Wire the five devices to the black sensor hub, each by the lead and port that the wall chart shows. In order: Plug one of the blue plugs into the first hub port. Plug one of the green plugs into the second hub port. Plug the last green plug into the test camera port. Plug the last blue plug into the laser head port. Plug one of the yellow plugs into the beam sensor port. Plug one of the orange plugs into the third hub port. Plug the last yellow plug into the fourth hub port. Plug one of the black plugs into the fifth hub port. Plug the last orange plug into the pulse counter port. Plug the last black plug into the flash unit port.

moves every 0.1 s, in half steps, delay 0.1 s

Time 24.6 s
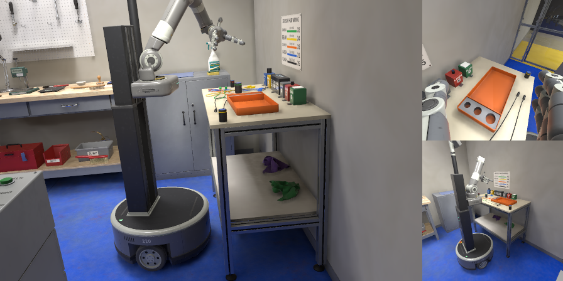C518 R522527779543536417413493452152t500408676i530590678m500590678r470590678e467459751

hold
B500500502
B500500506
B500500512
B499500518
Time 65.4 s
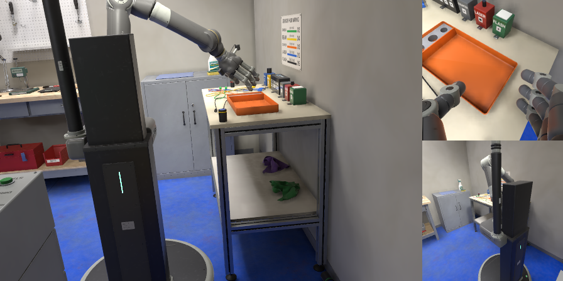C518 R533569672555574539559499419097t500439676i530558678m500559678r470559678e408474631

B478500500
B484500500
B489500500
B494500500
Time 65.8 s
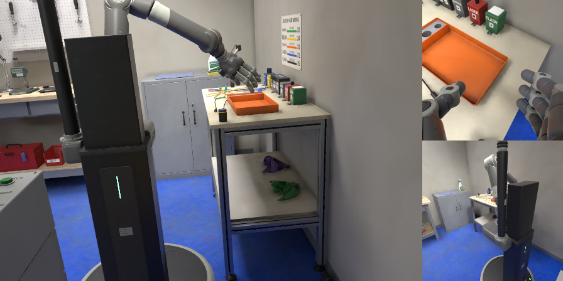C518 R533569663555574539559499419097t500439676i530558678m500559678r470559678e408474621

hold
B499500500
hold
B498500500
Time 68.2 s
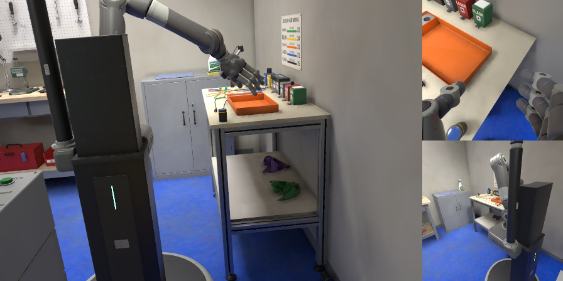C518 R534569644555574539558499419097t500439676i530558678m500559678r470559678e409475602

B491500500
B492500500
B492500500
B492500500
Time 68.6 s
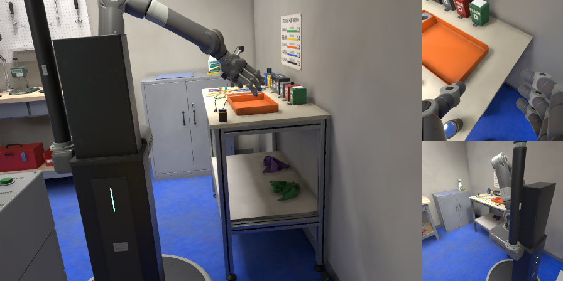C518 R534569640555574539558499419097t500439676i530558678m500559678r470559678e409475598

B493500500
B495500500
B495500500
B496500500
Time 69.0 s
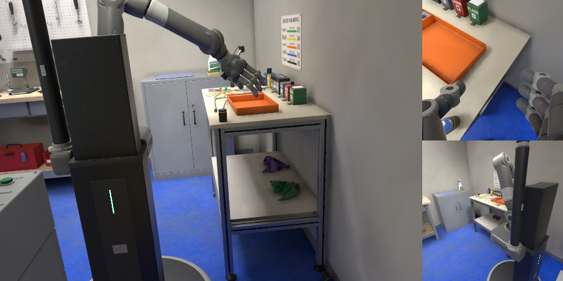C518 R535569637555574539558499419097t500439676i530558678m500559678r470559678e409475595

B497500500
B497500500
hold
hold
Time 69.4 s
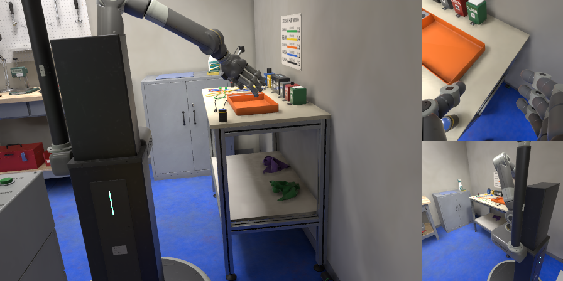C518 R535569636555574539558499419097t500439676i530558678m500559678r470559678e409475593

hold
hold
hold
hold
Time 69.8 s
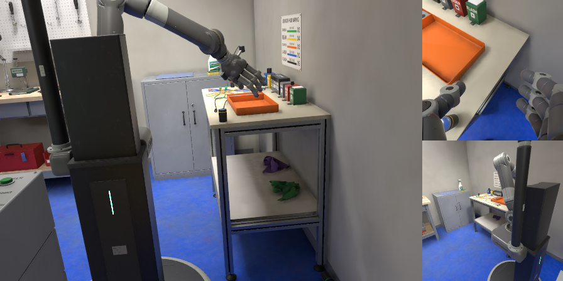C518 R535569636555574539558499419097t500439676i530558678m500559678r470559678e409475593

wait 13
B501500496
B503500489
B504500480
R501500499 B506500471
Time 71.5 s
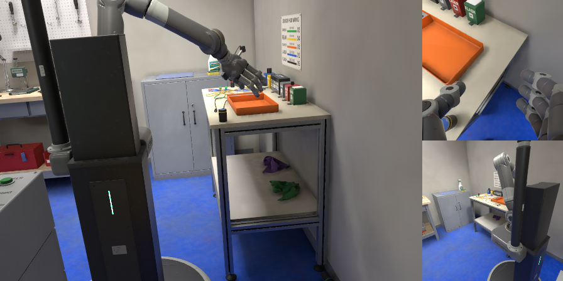C518 R536569634556574538557499418097t500439676i530558678m500559678r470559678e410475594

B508500463
B510500456
B512499450
R501500499 B513499443
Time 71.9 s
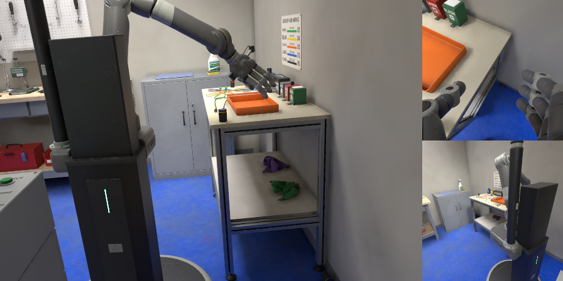C518 R546569623559574532548499412097t500439676i530558678m500559678r470559678e416475597

B514499438
B515499433
B516499428
R500500500 B517499425
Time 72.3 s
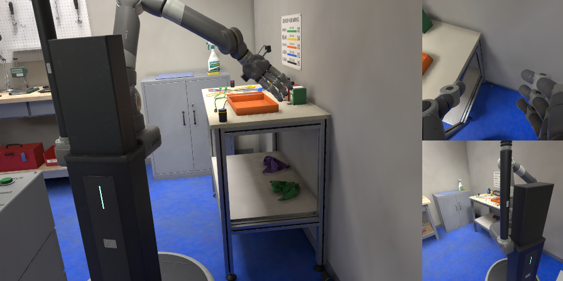C518 R560569601564574520530499405097t500439676i530558678m500559678r470559678e427475600

B518499422
B518499421
B518499420
B518498420
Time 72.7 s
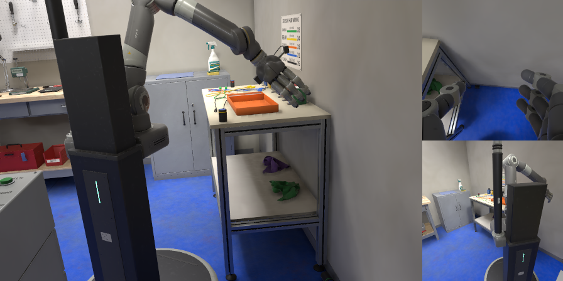C518 R570569571567574504507499400097t500439676i530558678m500559678r470559678e442475601

B518498421
B517499425
B516499429
B515499431
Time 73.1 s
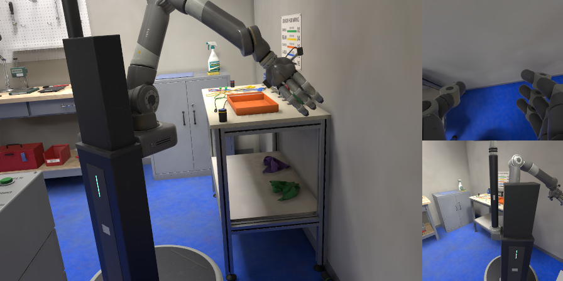C518 R574569538566574487482499402097t500439676i530558678m500559678r470559678e456474599

B515499435
B514499441
B512499447
B510499454
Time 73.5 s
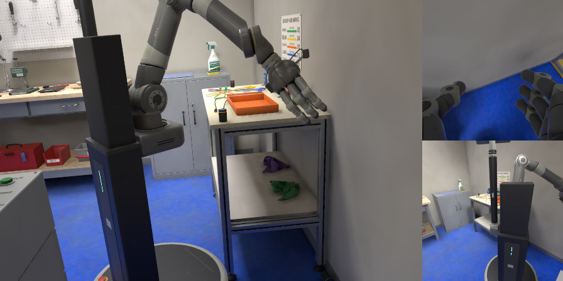C518 R571569511562574474463499407097t500439676i530558678m500559678r470559678e468474595

B509499462
R500500503 B507499470
B505499478
B503499485
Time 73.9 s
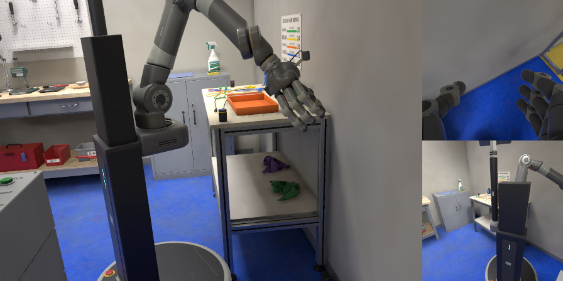C518 R566569496559574467451499413097t500439676i530558678m500559678r470559678e474474591

R501500501
hold
hold
hold
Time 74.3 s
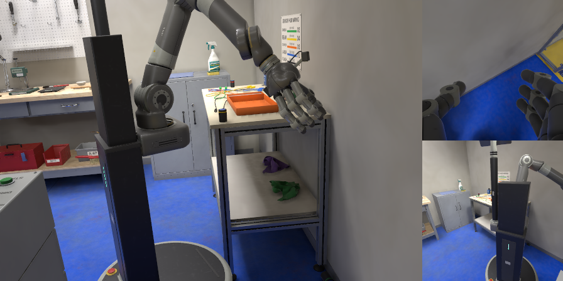C518 R565569493558574465449499414097t500439676i530558678m500559678r470559678e476475590

B500500500
R500502500
R500508500e500508500
R500516500e500516500
R500522500e499524501
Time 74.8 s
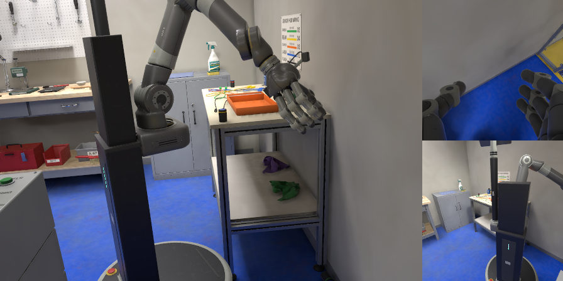C518 R565570492558574465449499414097t500439676i530558678m500559678r470559678e476475590

R500526500e499528501
R500532500e499534501
R500538500e500538500
R500544500e501540499
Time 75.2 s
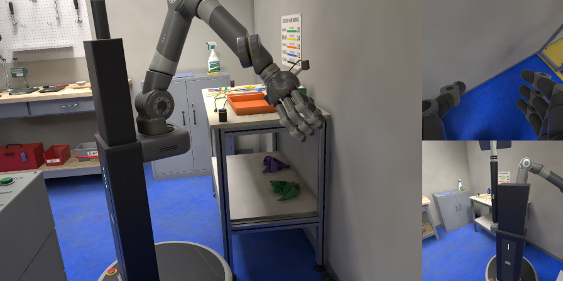C518 R565576492558574465449499414097t500439676i530558678m500559678r470559678e476481590

R500550500e502540496
R500550500e502540496
R499542499e499540499
R499540501e499540501
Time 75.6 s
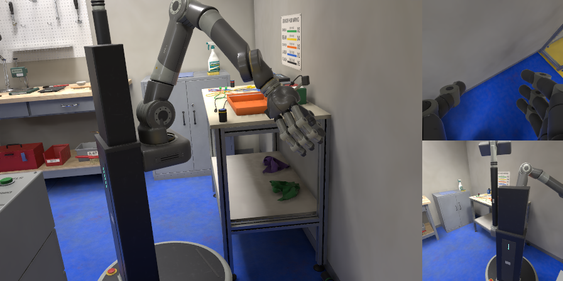C518 R565587492558574465449499414097t500439676i530558678m500559678r470559678e476491589

R500538500e500540500
R500540500e500540500
R500540500e500540500
R500538500e500540500
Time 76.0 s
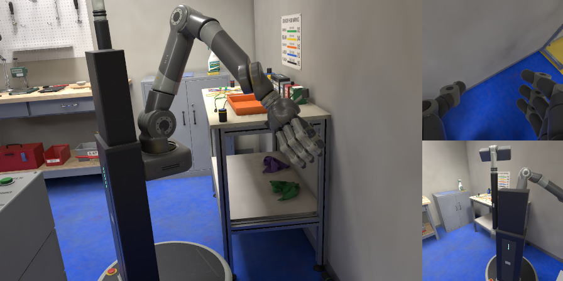C518 R565596492558574465449499414097t500439676i530558678m500559678r470559678e476500589

R500538500e500540500
R500538500e500540500
R500540500e500540500
R500540500e500540500
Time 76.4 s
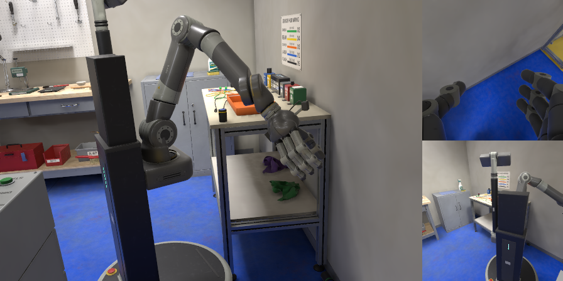C518 R565605493558574465449499414097t500439676i530558678m500559678r470559678e476509589

R500540500e500540500
R500538500e499540501
R500540500e500540500
R500540500e500540500
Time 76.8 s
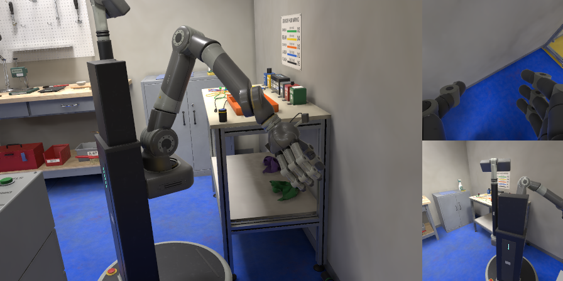C518 R565614492558574465449499414097t500439676i530558678m500559678r470559678e476518589

R500540500e500540500
R500538500e500540503
R500542500e500540500
R500542500e500540500
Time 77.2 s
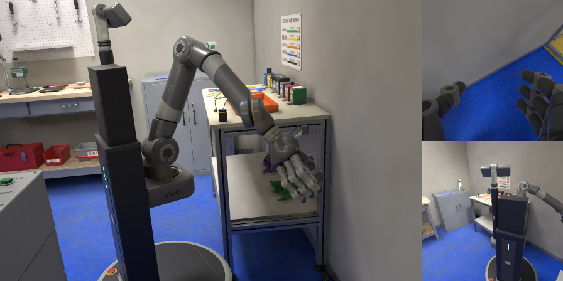C518 R565623493558574465449499414097t500439676i530558678m500559678r470559678e476527589

R500538500e499540501
R499540501e500540500
R500540500e500540500
R500540500e500540500
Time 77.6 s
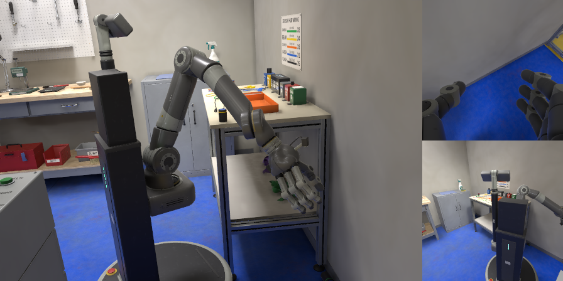C518 R565632493558574465449499414097t500439676i530558678m500559678r470559678e476536589

R500538500e500540500
R500540500e500540500
R500540500e500540500
R500540500e500540500
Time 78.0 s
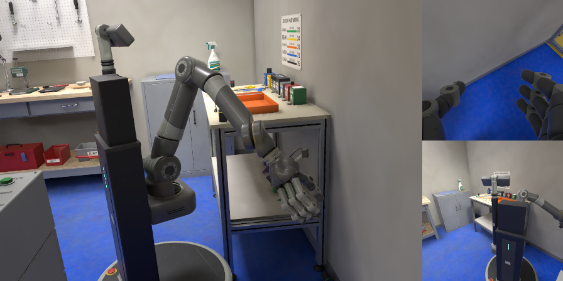C518 R565641493558574465449499414097t500439676i530558678m500559678r470559678e476545589

R500538500e500540500
R500540500e500540500
R500542500e500540500
R500540500e500540500
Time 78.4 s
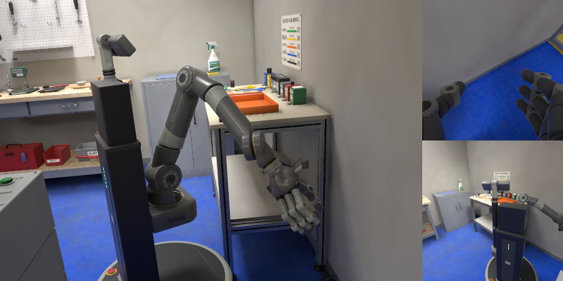C518 R565650493558574465449499414097t500439676i530558678m500559678r470559678e476554589

R499536501e500540503
R499538501e500540500
R500540500e500540500
R500538497e500540500
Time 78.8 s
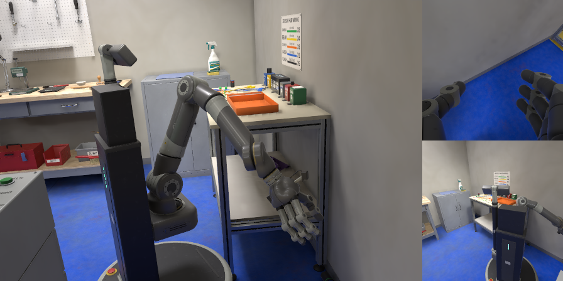C518 R565659493558574465449499414097t500439676i530558678m500559678r470559678e476563590

R500534500e500540503
R500530500e498540504
R500524500e498532504
R500516500e499520501
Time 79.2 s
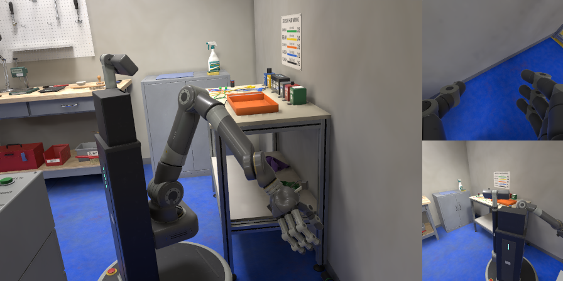C518 R565667493558574465449499414097t500439676i530558678m500559678r470559678e476572590

R500510500e500510500
hold
hold
hold
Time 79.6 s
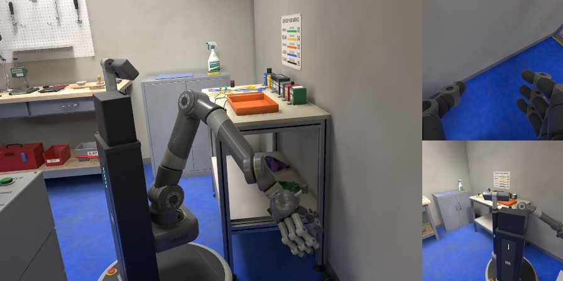C518 R565669492558574465449499414097t500439676i530558678m500559678r470559678e476575590

Rt500506502i500498501m500497501r500498501
Rt500531507i500489506m500488506r500489506
Rt500559505i500473510m500472510r500472510
Rt500582492i500464509m500463509r500463509
Rt500583476i500466505m500466504r500466505
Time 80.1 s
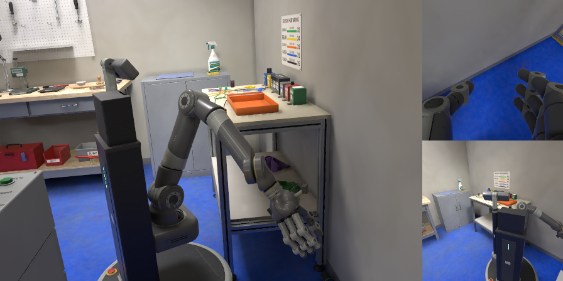C518 R565669492558574465449499414063t500463682i530549684m500549685r470549684e476575590

Rt500560474i500475501m500476501r500476501
Rt500533482
Rt500516490i500480495m500473496r500480495
Rt500510491i500438459m500414456r500432451
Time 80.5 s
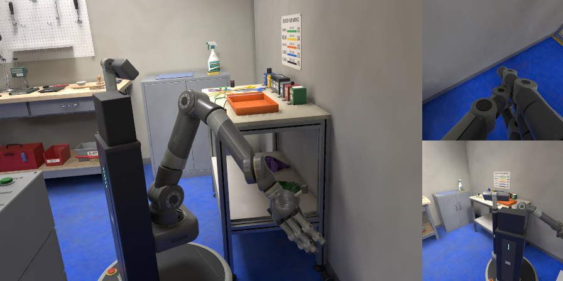C518 R565669492558574465449499414000t500522675i530515690m500538692r470516690e476575590

Rt500499491i500429386m500404381r500430377
Rt500490488i500487350m500450338r500489350
Rt500494487i500536382m500471337r500542386
Rt500499489i500549447m500480340r500546450
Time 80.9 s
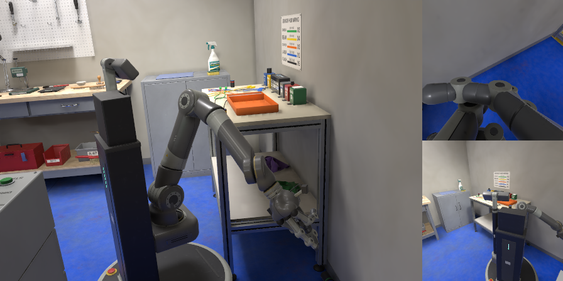C518 R565669492558574465449499414000t500504677i530441580m500516687r470442574e476574590

Rt500504492r500538470
Rt500505494m500494345
Rt500509493m500498347
Rt500485498m500462376
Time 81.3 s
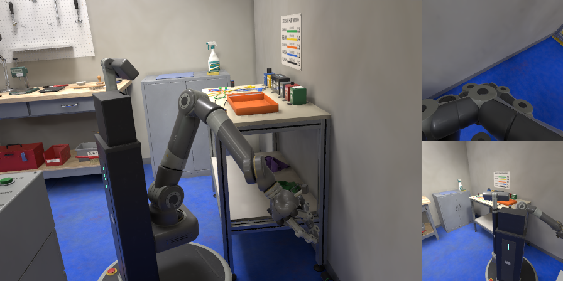C518 R565669492558574465449499414000t500484671i530451556m500497680r470450554e476575590

Rt500484498m500456436
Rt500482499m500501496
Rt500484501m500511502
Rt500489502m500512504
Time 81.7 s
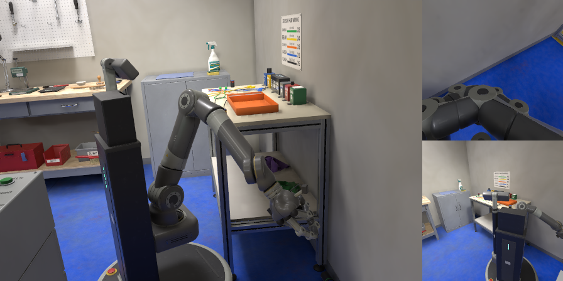C518 R565669492558574465449499414000t500465665i530451556m500483668r470450554e476575590

Rt500493502m500512504
Rt500496502m500511502
Rt500498502m500512503
Rt500498502m500513504
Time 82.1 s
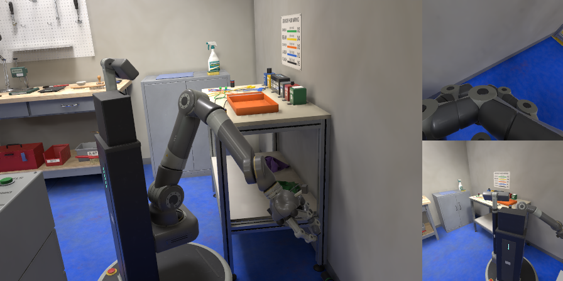C518 R565669492558574465449499414020t500454668i530451556m500498673r470450554e476575590

Rm500513503
Rt500500501m500513503
Rt500501501m500513502
Rm500513502
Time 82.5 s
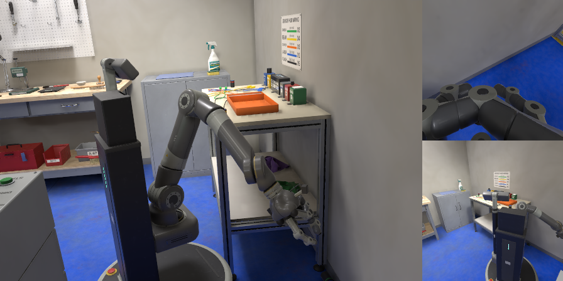C518 R565669492558574465449499414038t500452670i530451556m500513677r470450554e476575590

Rm500513501
R501504501499500501500m500513501
R501510504498500504500m500513501
R503518506497500506500m500513500e508504500
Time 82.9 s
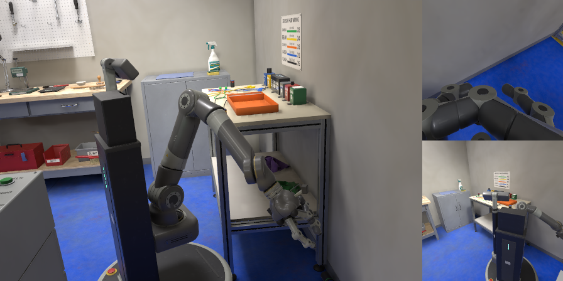C518 R565670492557574465449499414053t500453671i530451556m500529679r470450554e476575590

R504526504495500507500m500513500e510504499
R503532506494500511500m500513499e517508503
R505540509492500512500m500513499e521510505
R505544509490500512500m500512499e525514507
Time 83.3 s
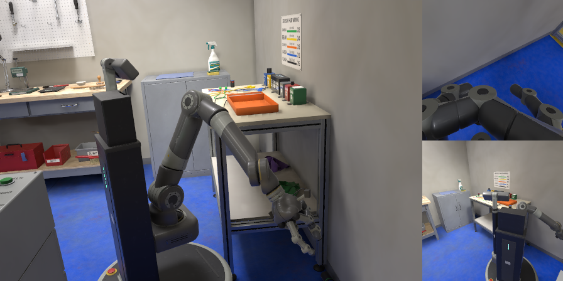C518 R565675494553576463450493414068t500453671i530451556m500545680r470450554e479576591

R505552512489498515500m500508499e529516508
R507556513488498517500e532518506
R508560514487496515500e535520506
R511566517487494515500e538524506
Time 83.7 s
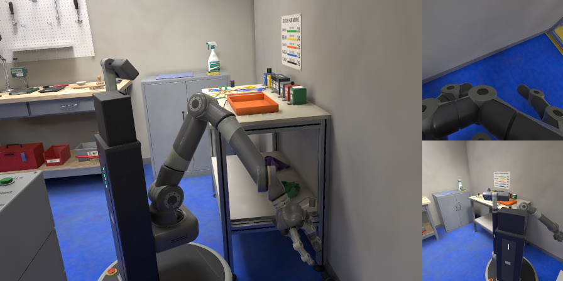C518 R567687496545578457452480415080t500453671i530451556m500556678r470450554e485579592

R512570522485494516500e539526504
R514574527485492514500
R516578532485490511500
R517582536488486511500
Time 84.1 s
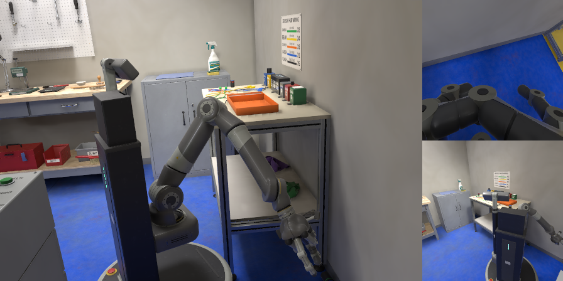C518 R569702501538578450460466415080t500453671i530451556m500557678r470450554e494585593

R519584545491484508500e540528487
R519586550494484505500
R522590562496480504500
R518592570499480501500e539536483
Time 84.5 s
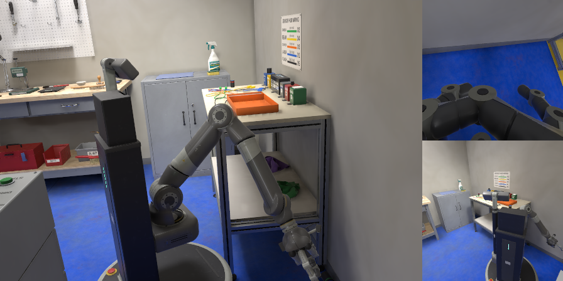C518 R573722510539576448472457414080t500453671i530451556m500557678r470450554e504593592

R517592580504480499500e536536483
R516590588507478496500e533534477
R513586597512478495500e532534473
R510582605514478495500e531532472
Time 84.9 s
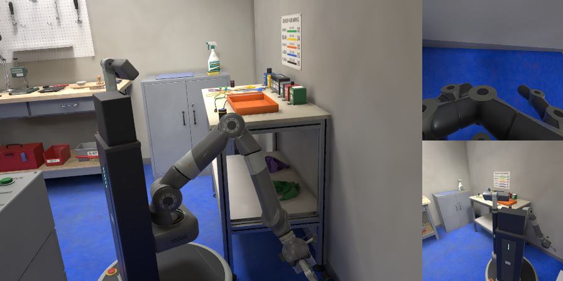C518 R578742528546577456485457411080t500453671i530451556m500557678r470450554e513602590

R507576611519478494500e529532470
R503566612521480494500
R498556613523482492500
R497548612524484491500
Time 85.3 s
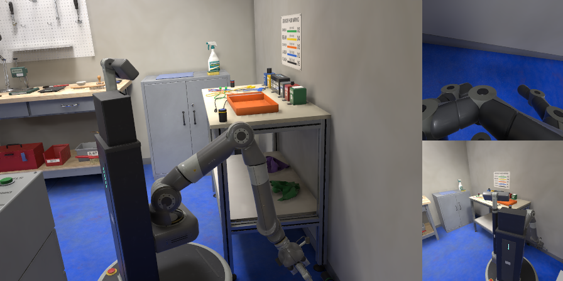C518 R579760553555579473498469405080t500453671i530451556m500557678r470450554e519610586

R496538610526486493500
R496528605526486493500
R495520595526488493500e515524475
R494514585523490492500e514522479
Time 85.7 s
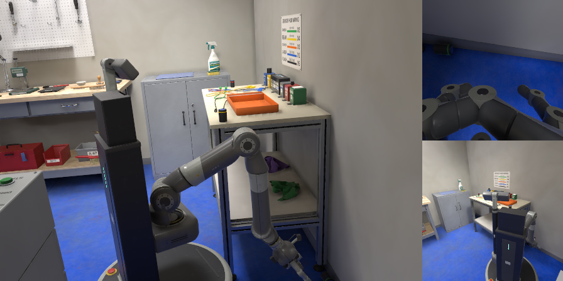C518 R579769578561579494507487401080t500453671i530451556m500557678r470450554e524616581

R494508573520492495500
R495504559517494495500
R497500547514494495500
R497500535511496498500
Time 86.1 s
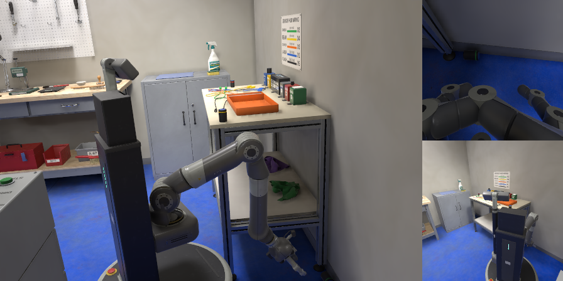C518 R577771595565576509512501401080t500453671i530451556m500557678r470450554e526620578

R498500521507498499500
R498500507
R499500501
hold
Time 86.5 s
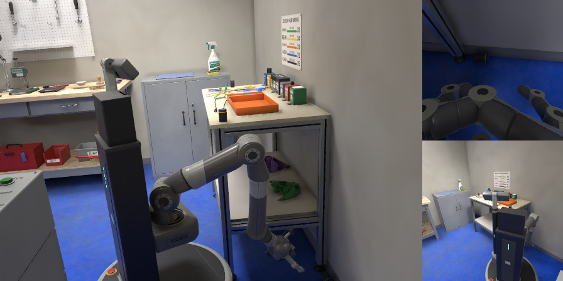C518 R577771600565574514514507401080t500453671i530451556m500557678r470450554e527622577

hold
R501502504
R508508520
R517518539497502500500
R536536551494504500500
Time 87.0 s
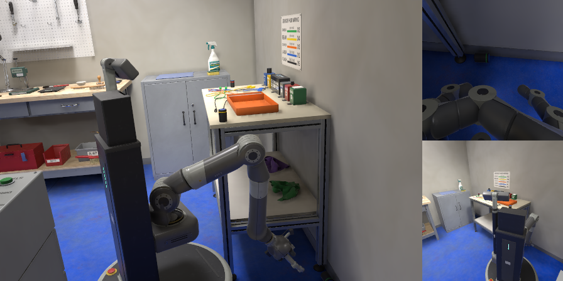C518 R577772603565574515514507401080t500453671i530451556m500557678r470450554e527623578

R549552556493506498500
R557558553493506498500
R559560549493504498500
R561562542493504498500
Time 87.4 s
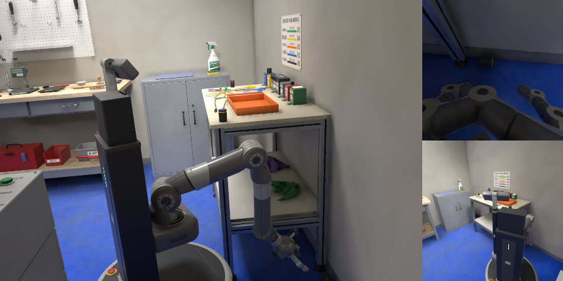C518 R588782614566574509511502401080t500453671i530451556m500557678r470450554e531634592

R562564538494504500500
R561562528
R557558521497502500500
R545548513
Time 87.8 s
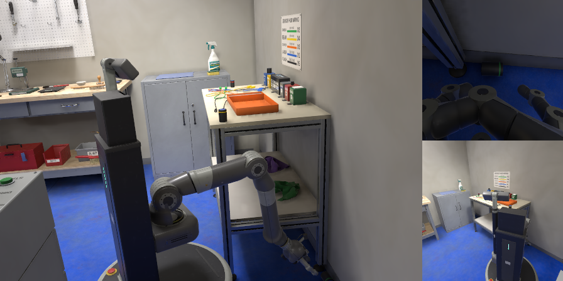C518 R601797622567574504508499400080t500453671i530451556m500557678r470450554e532650603

R531534507
R521522502
R514514501
hold
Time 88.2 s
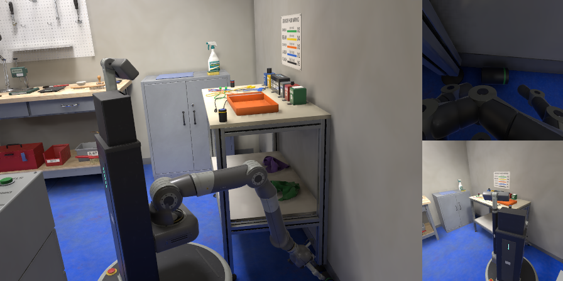C518 R609805625567574503508498400080t500453671i530451556m500557678r470450554e532661606

hold
hold
hold
R510510499
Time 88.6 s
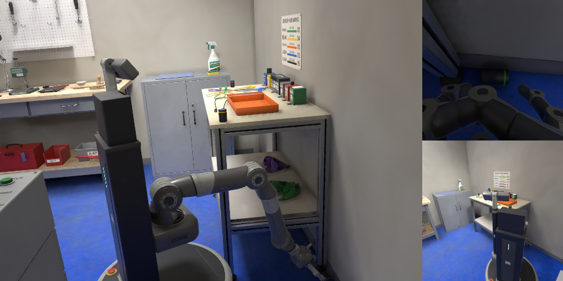C518 R610806625567574503508498400080t500453671i530451556m500557678r470450554e532662606

R520522501
R525530501499500499500
R528530501
R525530501
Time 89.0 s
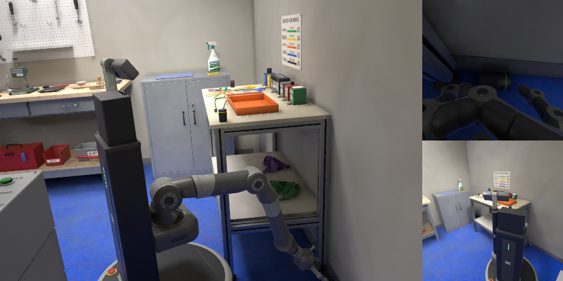C518 R615811625567574503508497400080t500453671i530451556m500557678r470450554e532668607

R523524501
R517520501497500500500
R514514501
R510510502
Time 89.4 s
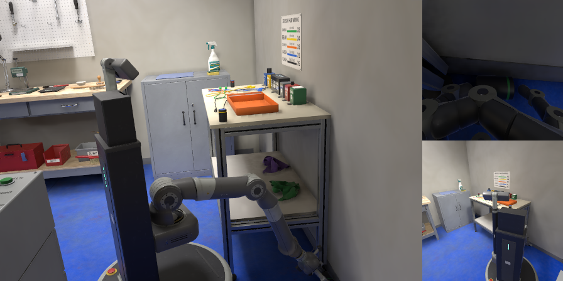C518 R619816625567574502508496400080t500453671i530451556m500557678r470450554e530676609

R507506499
hold
hold
hold
